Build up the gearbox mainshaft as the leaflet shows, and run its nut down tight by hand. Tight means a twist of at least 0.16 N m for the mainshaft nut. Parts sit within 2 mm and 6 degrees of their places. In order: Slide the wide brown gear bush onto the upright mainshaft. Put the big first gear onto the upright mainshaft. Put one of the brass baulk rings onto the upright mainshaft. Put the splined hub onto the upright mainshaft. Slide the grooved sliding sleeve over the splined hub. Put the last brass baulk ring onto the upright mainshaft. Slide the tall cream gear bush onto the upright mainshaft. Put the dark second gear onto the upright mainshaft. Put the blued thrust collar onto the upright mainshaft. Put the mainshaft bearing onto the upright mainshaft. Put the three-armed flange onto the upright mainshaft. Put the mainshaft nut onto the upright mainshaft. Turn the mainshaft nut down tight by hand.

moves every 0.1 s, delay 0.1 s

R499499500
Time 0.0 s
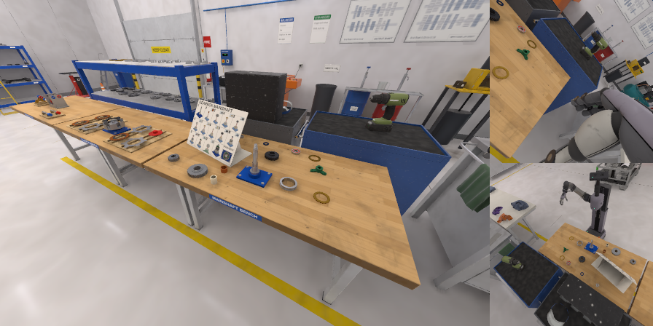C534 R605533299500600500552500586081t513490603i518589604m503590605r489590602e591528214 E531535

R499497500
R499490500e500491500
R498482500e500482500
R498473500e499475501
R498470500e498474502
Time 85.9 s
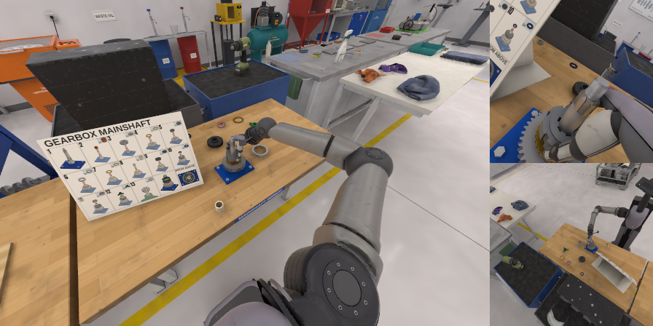C548 R490616370468592479442498581055t512504606i520571606m505571605r492536547e574568312 E465548

R499504498
R499504498
R500504499
R500505499
R500504499
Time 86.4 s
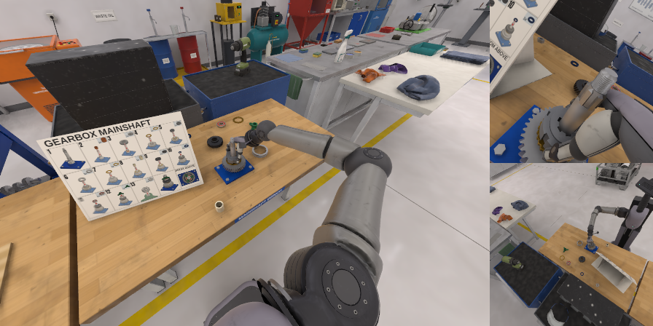C548 R490619370468592479442498581055t512504606i520571606m505571605r492536547e574569312 E465548

hold
hold
hold
R499499498502500498500
R499497498503500497500
R499497498503500497500
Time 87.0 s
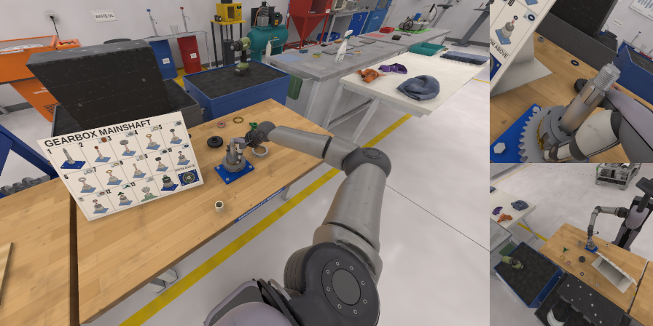C548 R490620370469593479442498581055t513504606i520571606m505571605r492536547e574569312 E465548

R499496498503500497500
hold
hold
hold
R499497499
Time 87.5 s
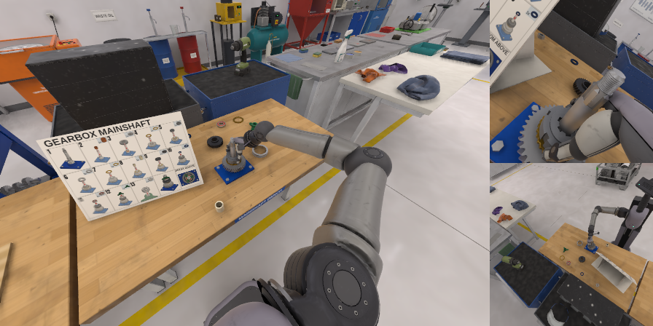C548 R490619370472594482442498581055t513504606i520571606m505571605r492536547e574568312 E465548

R499497499500500501500
R499498499500500502500
R500500499
R500501499
R500501499500500500500
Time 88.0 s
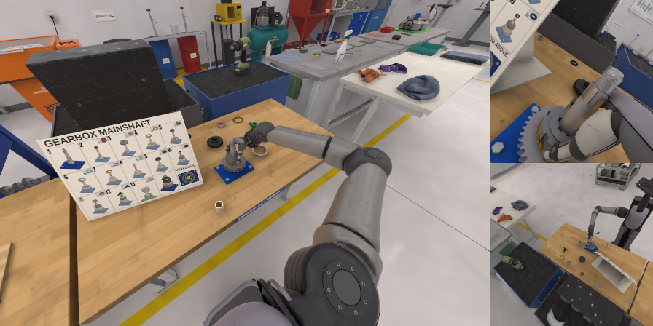C548 R490620370470594482442497581055t513504606i520571606m505571605r492536547e574568312 E465548

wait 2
R499500498t501524498i499488499m500488498
Rt500508500i499496500m500496500
Rt500499500i500501500m500501500
Rt500498500i500502500m500502500
Rt500497500i500503500m500503500
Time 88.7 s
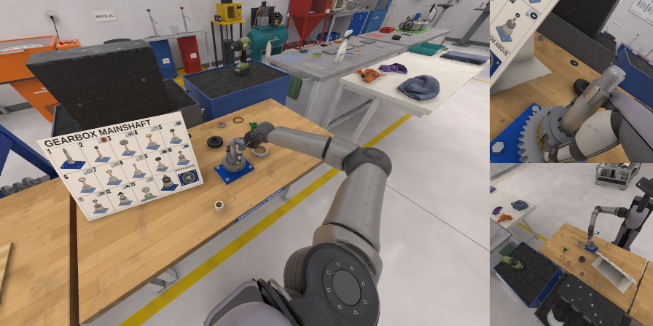C548 R490620370470594482442497581057t512503606i520572606m505572605r492536547e574568312 E465548

Ri500503500m500503500
Rt500498500
Rt500498500i500508500m500507500r500499503
Rr500499504
Rt500499499r500499504
Rr500499505
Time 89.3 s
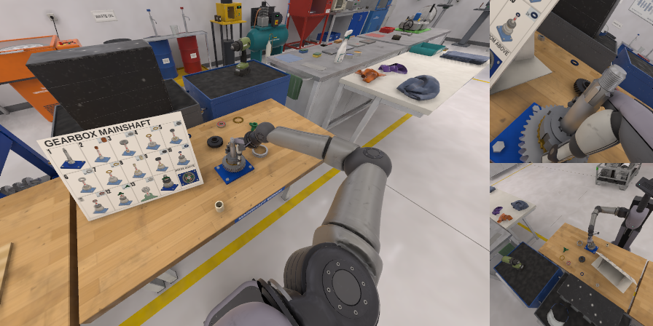C548 R490620370470594482442497581071t512498606i520582606m505581605r492535550e574569312 E465548

Rt500499499r500499504
Rt500498499r500499504
hold
hold
R503491502
R506482505
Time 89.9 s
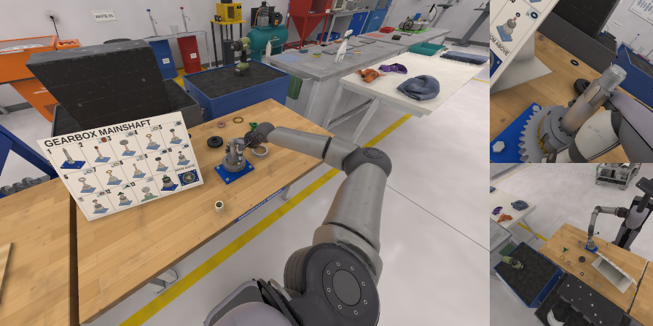C548 R490620370470594482442497581073t512497604i520582606m505582605r492534555e574568312 E465548

R510474507
R512472508
R514473510
R516475511
R520478514499503500500
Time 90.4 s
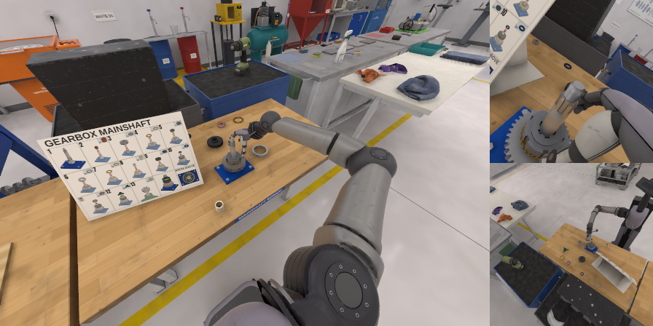C548 R494610374470594482442497581073t512497604i520582606m505582605r492534555e575567311 E465548

R525483516499506500500t500496500i500504500m500504500
R532495519499512501500t501493499i500507499m500508500
R536506520499517501500
R538516520499520501500
R538521520499521501500
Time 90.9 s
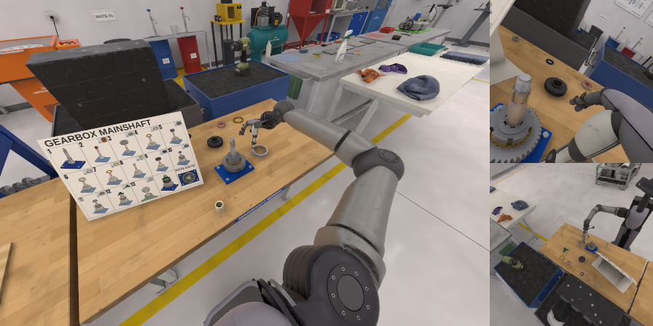C548 R507605382467593484452498588081t513491604i520588605m505588605r492534555e578567309 E465548

R538524520499521501500t500499500
R538525520498521501500
R536524519499518501500
R532522517499515501500
R525517513500510500500
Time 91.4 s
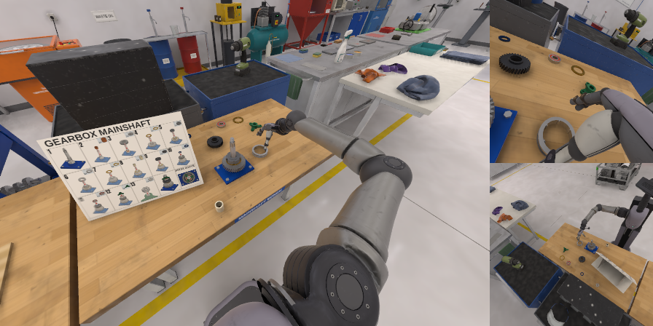C548 R525617392462592494484500599081t513489603i520588605m505589605r492534555e581570306 E465548

R517511509
R509506505
R503502502500500500500
hold
R499499499
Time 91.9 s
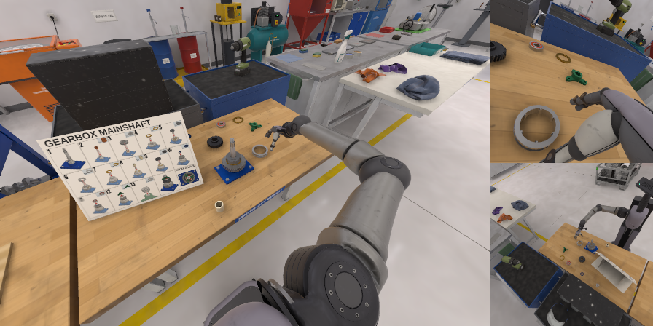C548 R531621396461592497491500600081t513489603i520588605m505589605r492534555e581570306 E465548

hold
R498500499
R490505501
R480512504
R474521505
R474527505
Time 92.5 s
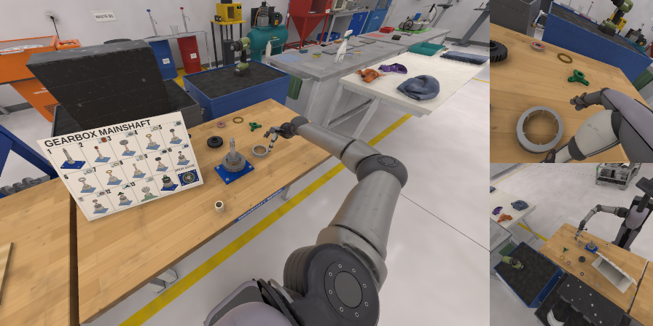C548 R528623396461592496491500600081t513489603i520588605m505589605r492534555e579570308 E465548

R483528503
R491524501
R498520500
R499515499
R500509499
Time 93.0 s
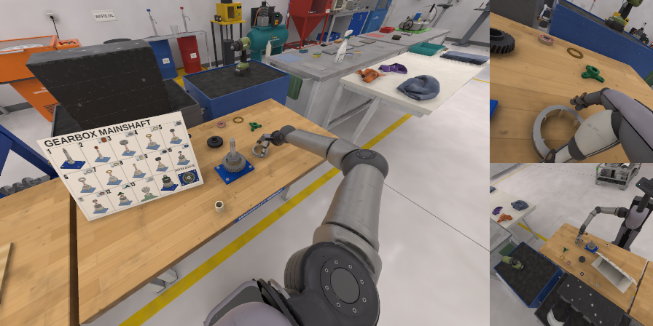C548 R522635398461592496491500600081t513489603i520588605m505589605r492534555e573571313 E465548

R499504499
hold
Rt500506501i500496500m500495500
Rt500507501i500495500
Rm500494500
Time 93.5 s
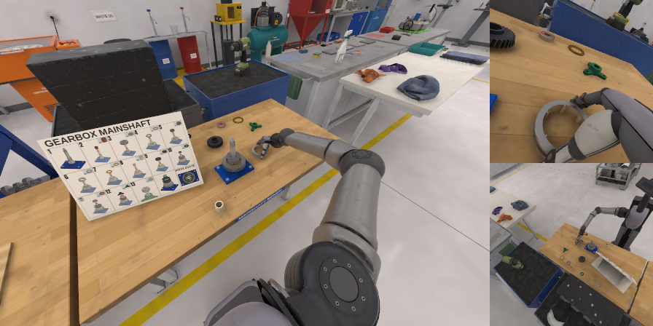C548 R522637398461592497491500600081t513490603i520587605m505589605r492534555e572571313 E465548

Rt500500501i500502499m500494500
Rm500494500
Rm500494500
Rm500494500
Rt500509502i500499500m500496500
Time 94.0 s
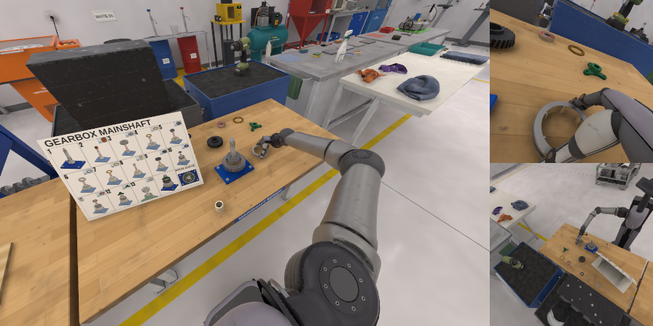C548 R522637398461592497491500600080t513490604i520585606m505581605r492534555e573571313 E465548

Rr500500499
Rt500510503i500498501m500496501r500500498
Ri500498500
Rt500509502i500497500m500495500
Rt500508502i500498500r500500499
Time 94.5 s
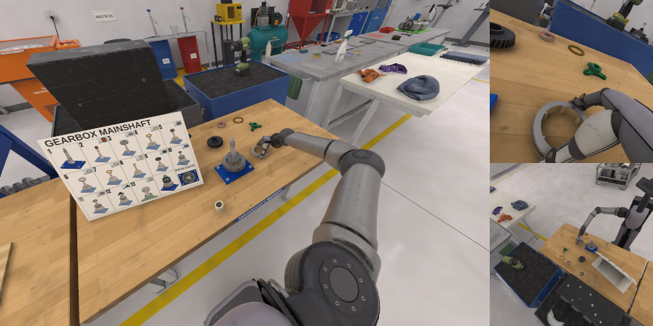C548 R522637398461592497491500600077t513493604i520584606m505580605r492534554e573571313 E465548

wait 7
Rt499503501m500497500
Rt500499500i500499500m500499500
Rt500499500i500502500m500501500
Rt500498499i500503499m500503500
Ri500504499m500504500
Rt500499500m500504500
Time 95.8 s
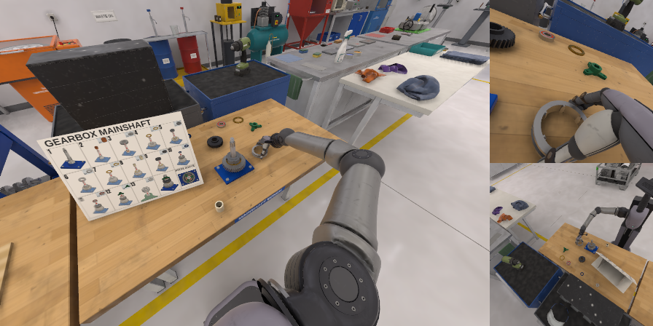C548 R522637398461592497491500600081t514490604i520586605m506582605r492534553e573571313 E465548

Ri500503499m500504500
Ri500504499m500504500
hold
Ri500502499
hold
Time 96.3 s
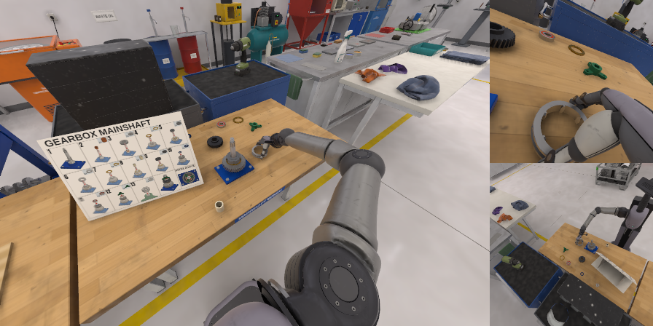C548 R522637398461592497491500600081t514490603i520588605m506586605r492534553e573571313 E465548

Rm499501500
Rm499500500
hold
hold
hold
hold
Rm500499501
hold
hold
hold
Rm499499500
Rm499498500
hold
hold
hold
Rm500498500
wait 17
Rm499499500
hold
hold
hold
hold
hold
R500494499
R500485499
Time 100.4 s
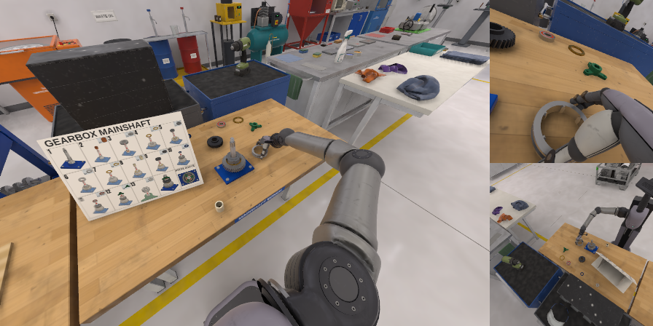C548 R522637398461592497491500600081t514490603i520589604m505586605r492534553e573571313 E465548

R503477498m500503500r500500501
R510474497m501505500
R516475495t499500500r500500502
R519476495
R518478495
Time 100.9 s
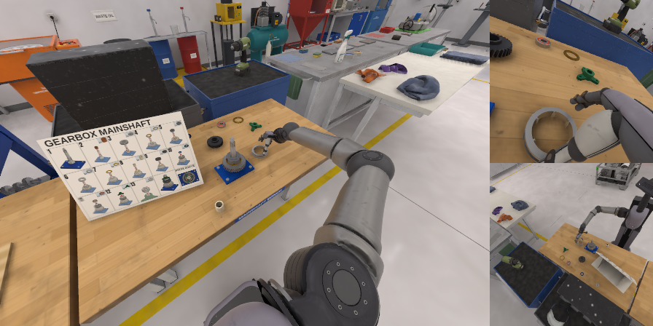C548 R525629397461592497491500600081t513490603i520589604m505589605r492534554e576570310 E465548

R515480496r500500501
R511485497
R506492498
hold
hold
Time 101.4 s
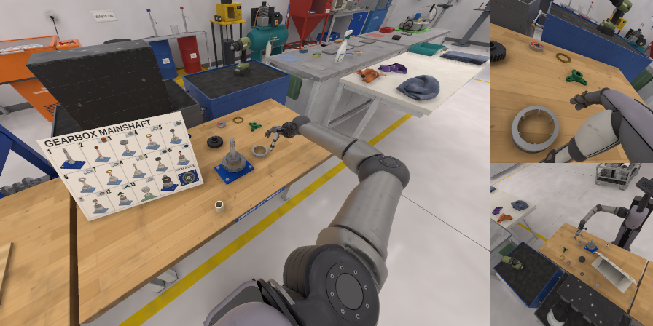C548 R531621396461592497491500600081t513490603i520589604m506590605r492534555e581570306 E465548

hold
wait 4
R489506501
R479513502
R472522503
R474527503
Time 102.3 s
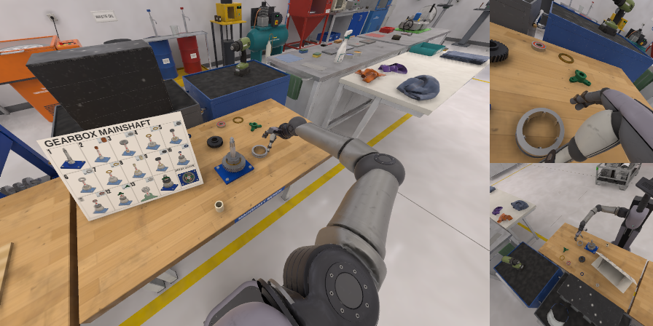C548 R526625397461592496491500600081t513490603i520589604m506590605r492534555e577569309 E465548

R482527502
R491523500
R497519499
R499516498
R500510499
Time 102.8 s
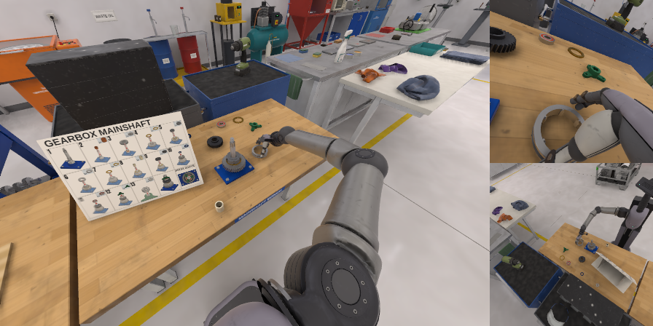C548 R521636397461592496491500600081t513490603i520589604m506590605r492534555e573570313 E465548

hold
hold
Rt500504501i500494501m499495500
Ri500491501m499494500
hold
Rm500493501
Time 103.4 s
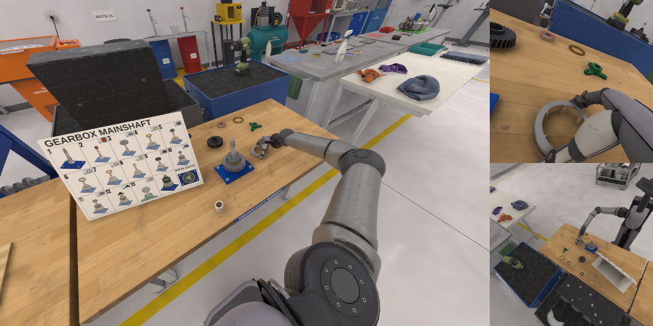C548 R521637398461592497491500600080t513492604i520583605m506587604r492534555e573571313 E465548

Ri499500501m500493501
hold
Rm499494500
Rt500503501m499499500
Rt500519503i500491501m499492500r500500499
Rt501536500i499483501m499484499r500500497
Rt502548496i499476501m499477498
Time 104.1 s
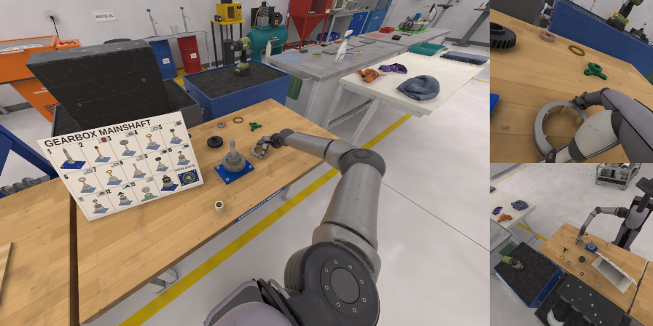C548 R521637398461592497491500600076t512494604i520583606m506582605r492534555e573571313 E465548

hold
Rt503544494i498475500m500477497r500500498
Ri498474500r500500498
Rr500500498
hold
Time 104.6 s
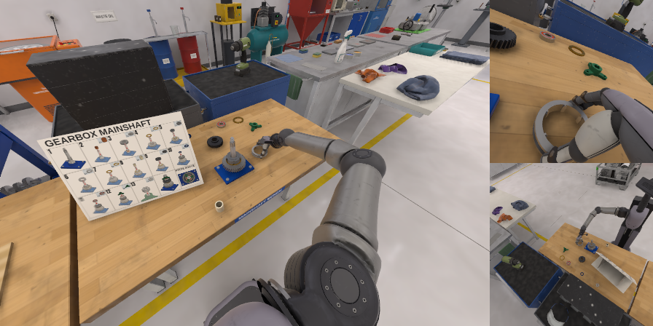C548 R521637398461592497491499600071t512498605i521582606m506580605r492534551e573571313 E465548

R499498499r500500498
R499490499
R499480499
R498468498500499500500t504544494r500501498
R496459496500497500500
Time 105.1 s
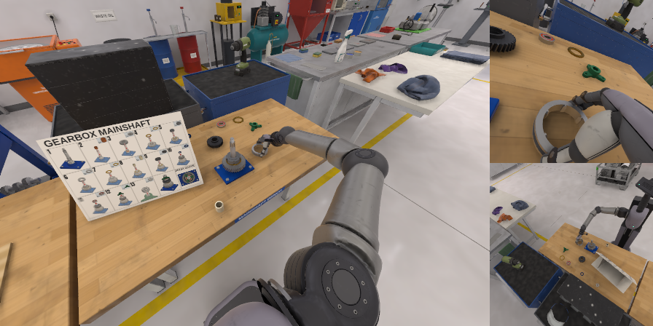C548 R521632397461592496491500600070t512498605i521582606m506580605r492534549e574569312 E465548

R491451492500493500500
R486446489500489500500
R481443485500486500500t505544495i497475500r500501499
R479443483500485500500
R478444481500485500500e499493501
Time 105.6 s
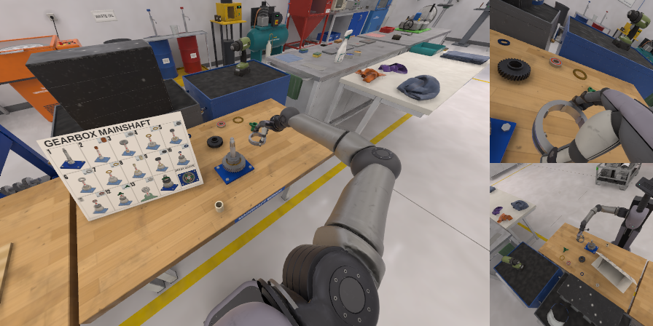C548 R515609393462592490475500597071t513498605i520582606m506580605r492536547e576566310 E465548

R477445480500485500500e497494502
R475447478500485500500
R472450477500485500500
R467458473500484501500
R464469469500484501500t502544494m500478497
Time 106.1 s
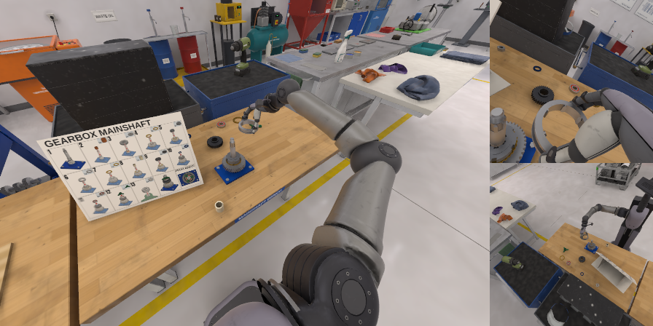C548 R505588384465592483455500589071t514498605i520582606m505580605r492536547e575563311 E465548

R464484468500487500500
R468497471500491500500
R476506477
R484509484t501544494
R492506491
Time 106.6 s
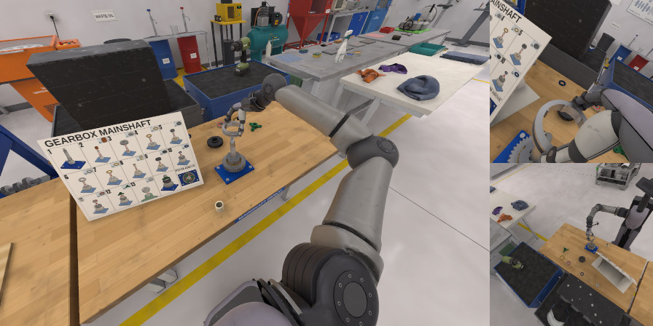C548 R492585372468592477442500581070t514498605i520582606m505580605r492536547e572560313 E465548

hold
R499500498
hold
hold
R500504497503497498500
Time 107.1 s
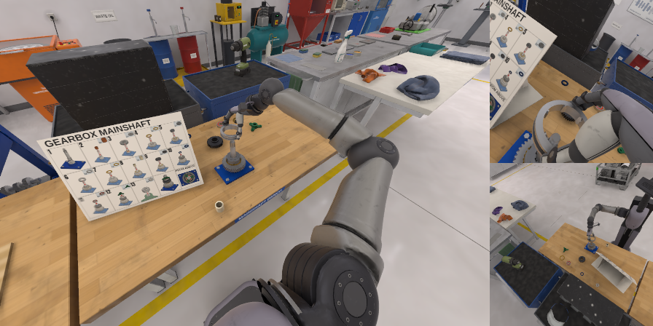C548 R490586371468592477442500581070t512498605i520582606m505580605r492536547e573561312 E465548

R500510496506495497500
R500514496506496497500
R500515498
R500521499
R500528499
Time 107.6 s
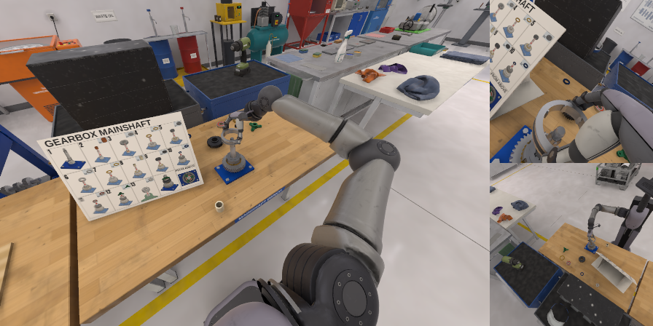C548 R491593370472594481438497578070t512498605i520582606m505580605r492536547e574562312 E465548

R500533499
R500535499
R500535499t502543495
R499533499
R499527499
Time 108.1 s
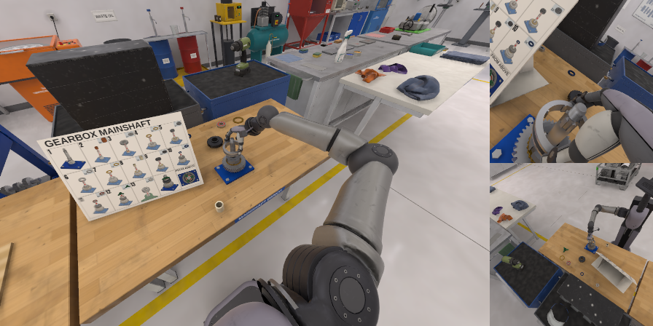C548 R491609370472594481438497578070t512498605i520582606m505580605r492536547e575565312 E465548

R499519499
R500510499
hold
hold
hold
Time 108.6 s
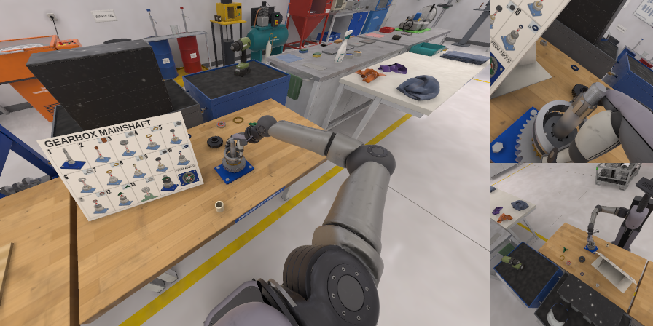C548 R491614370472594481438497578070t512498605i520582606m505580605r492536547e574566312 E465548

hold
R499499498
R499500498
R499501498
R499501498
R499501499
R499501499
R500502499
